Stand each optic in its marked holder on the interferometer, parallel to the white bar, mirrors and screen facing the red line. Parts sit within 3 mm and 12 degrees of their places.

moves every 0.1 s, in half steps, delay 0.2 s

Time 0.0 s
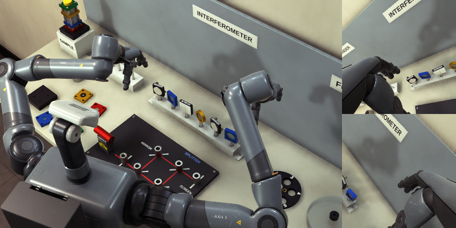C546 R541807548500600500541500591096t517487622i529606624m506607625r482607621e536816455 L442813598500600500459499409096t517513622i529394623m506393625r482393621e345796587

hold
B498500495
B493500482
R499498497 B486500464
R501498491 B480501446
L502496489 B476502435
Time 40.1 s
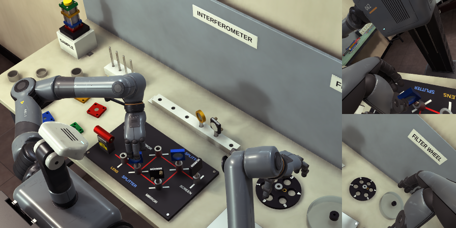C546 R546808482500600500570500572096t517487622i529606623m506607625r482607621e510816396 L438854553498600497492503600025t516474623i525432625m506433625r487459567e355817585

L562484554501422498500
L572490561501420498500
L577494562501418498500
L578498563501418498500
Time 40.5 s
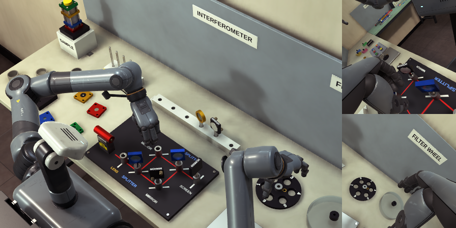C546 R546808482500600500570500572096t517487622i529606623m506607625r482607621e510816396 L450850563499600497443502582025t516474623i525432625m506433625r487459567e352813585

L577500564503420499500
L579504565503420499500
L582506565503418499500
L582510565503418499500
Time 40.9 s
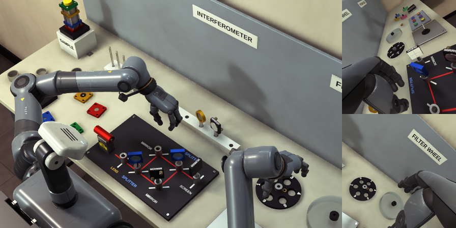C546 R546807482500600500570500572096t517487622i529606623m506607625r482607621e510816396 L467849576500600498407501536025t516474623i525432625m506433625r487459567e356812586

L582514565503420499500
L577518562503424499500e577508504
L570522554503430499500
L552524540503450499500
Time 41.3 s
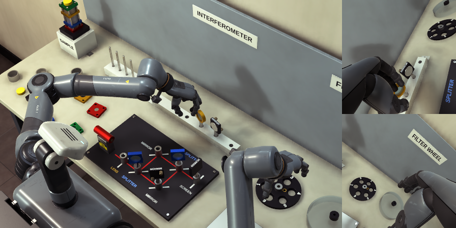C546 R546807482500600500570500572096t517487622i529606623m506607625r482607621e510816396 L484852590500600499403500477025t516474623i525432625m506433625r487459567e368814587

L534524525503470499500
L514518512
L502510504
hold
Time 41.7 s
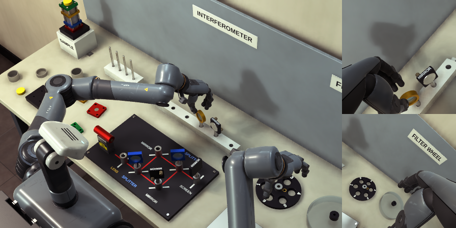C546 R546808482500600500570500572096t517487622i529606623m506607625r482607621e510816396 L494857598500600500415500448025t516474623i525432625m506433625r487459567e382816587

R499500502 L500502500500500500500
hold
R501500498
hold
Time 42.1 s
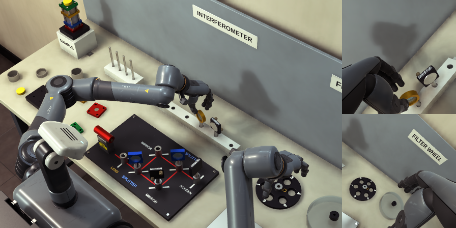C546 R546808482500600500570500572096t517487622i529606623m506607625r482607621e510816396 L494857598500600500415500447025t516474623i525432625m506433625r487459567e382817587

hold
L501508498t500497500i500504500m500503500
L501518498t500495500i499506500m500505500
L500526500500498500500i499506500m500505500
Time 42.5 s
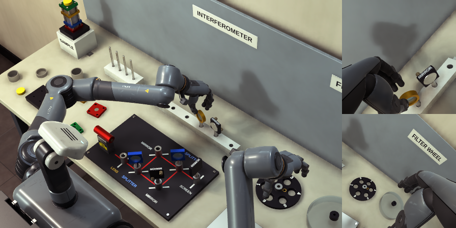C546 R546808482500600500570500572096t517487622i529606623m506607625r482607621e510816396 L494858598500600500415500447025t516474623i525432625m506433625r487459567e382817587

L500524500t500496500i499506500m500505500
L500518500t500496500i499506500m500505500
L499512502t500496500i499507500m500505500
L499508502t500498500i499507499m500505500
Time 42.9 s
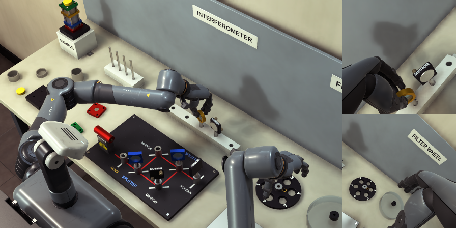C546 R546808482500600500570500572096t517487622i529606623m506607625r482607621e510816396 L494862598500600500415500447013t517469623i525440625m506439625r487459567e382819587

Lt501494498i500505498m500503498
Lt503480493i499510496m500508496r500500497
Lt504467486i499515493m500513493
L500492500t505465484i499518492m500515492r500500497
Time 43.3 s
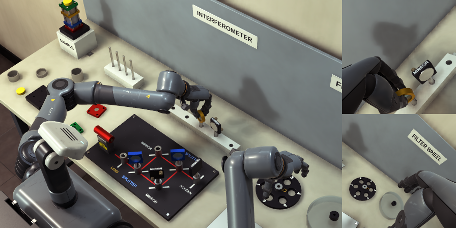C546 R546808482500600500570500572096t517487622i529606623m506607625r482607621e510816396 L494864598500600500415500447008t516468624i524444625m506443624r487459567e382820587

L498482499i498519492m500516492r500500497
L498464499r500500497
L495450497500504500500i498519491r500500497
L477444487500520500500r500500497
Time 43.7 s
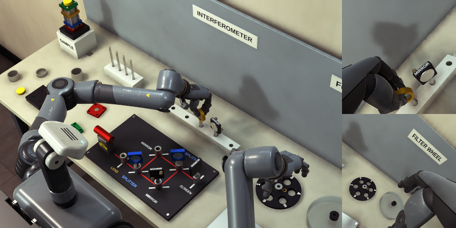C546 R546808482500600500570500572096t517487622i529606623m506607625r482607621e510816396 L494861598500600500415500447006t516466623i524444625m506443624r487459562e382819587

L451448476502538501500e442466504
R496498502 L418458464500552500500t506466483r500499497
L395466451500562500500
L386474444501564498500
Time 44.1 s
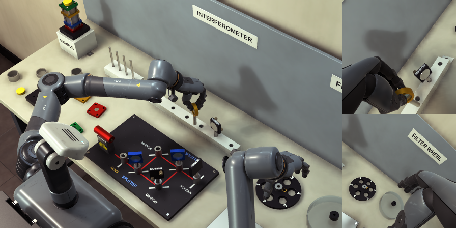C546 R547808482500600500570500572096t517487622i529606623m506607625r482607621e510816396 L487851595500600501407500464006t516466623i524444625m506443624r487459559e376814587

L385482442500564500500t506467484m500516491r500499499
R502500497 L384488439499564502500
L383494440497562501500e402458456
L382500442497562501500e408452447
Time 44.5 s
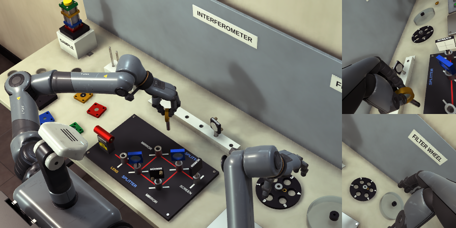C546 R546807482500600500570500572096t517487622i529606623m506607625r482607621e510816396 L463846583501600501400501509006t516465623i524444625m506443624r487458557e352809584

L385504442499562502500
L394512445499558502500
L408518454497550501500
L433522467497534501500
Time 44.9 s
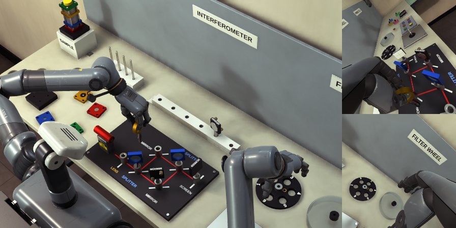C546 R546807482500600500570500572096t517487622i529606623m506607625r482607621e510816396 L438846571502600500415502552006t516465623i524444625m506443624r486458557e332799573

L459522479499520502500
L481516492
L494510498
L500504500499500502500
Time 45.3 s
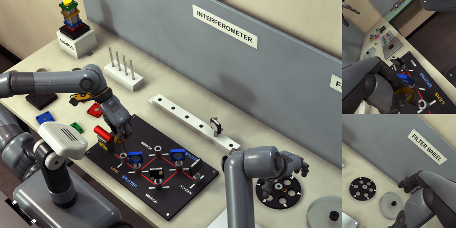C546 R546807482500600500570500572096t517487622i529606623m506607625r482607621e510816396 L426850565502600499428502569006t516465623i524444625m506443624r486458557e325792565

hold
hold
hold
L498502499498498499500
L498506496496494499500
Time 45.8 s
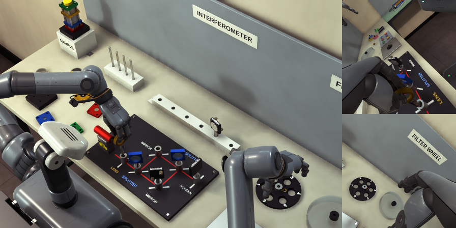C546 R546807482500600500570500572096t517487622i529606623m506607625r482607621e510816396 L425851565502600499428502569006t516465623i524444625m506443624r486458557e325792565

R499500502 L498510496
R498500499 L499510497
L500510500
L500510500
